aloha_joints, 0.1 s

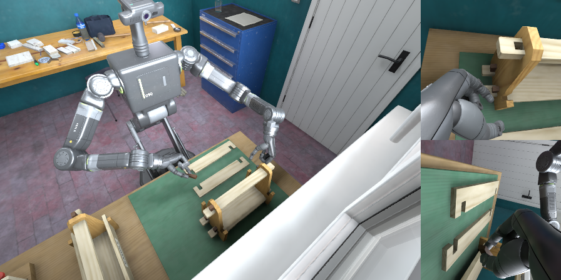R joints 39 47 -48 114 81 -43 -95, 469 -77 102, 75 34 -56, -45 89 -6, 0, tips 15 34 124, 17 56 126, 7 44 67, -10 41 60, -21 40 54. L joints 57 34 -35 71 71 -76 49, 608 198 127, -19 -71 -68, -90 -15 41, 20, tips 15 -23 124, 15 -71 125, 6 -44 74, -10 -40 66, -21 -39 60. Torso joints 284. Base. Camera 908 -284 880, -52 39 -75, 59 81 1
[0.994, 0.597, -0.604, 1.248, 1.239, -1.318, 0.851, 0.21, 0.015, -0.023, 0.124, 0.015, -0.071, 0.125, 0.006, -0.044, 0.074, -0.010, -0.040, 0.066, -0.021, -0.039, 0.060, 0.689, 0.827, -0.842, 1.995, 1.407, -0.747, -1.662, 0.00, 0.015, 0.034, 0.124, 0.017, 0.056, 0.126, 0.007, 0.044, 0.067, -0.010, 0.041, 0.060, -0.021, 0.040, 0.054, 0.284, 0.000, 0.000, 0.000]

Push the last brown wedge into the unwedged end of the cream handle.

[1.044, 0.553, -0.609, 1.189, 1.311, -1.509, 1.068, 0.21, 0.015, -0.023, 0.124, 0.015, -0.071, 0.125, 0.006, -0.043, 0.073, -0.010, -0.041, 0.066, -0.022, -0.039, 0.059, 0.780, 0.667, -0.890, 1.896, 1.403, -0.789, -1.753, 0.00, 0.016, 0.039, 0.123, 0.017, 0.051, 0.124, 0.007, 0.044, 0.067, -0.010, 0.041, 0.060, -0.021, 0.040, 0.054, 0.284, 0.000, 0.000, 0.000]
